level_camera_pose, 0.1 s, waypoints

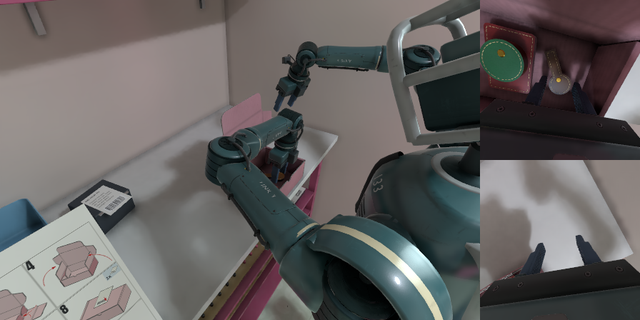R 153 408 908, -23 93 30, 80 1 60, 60. L 118 560 691, -8 99 7, 57 -1 82, 49. Base. Camera 1359, -1 58 81, 100 2 0
R538602477477593530580501560060 L529640423492599507557499582049 B500500500

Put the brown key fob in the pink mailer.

L529640423492599507557499582054 B499500500
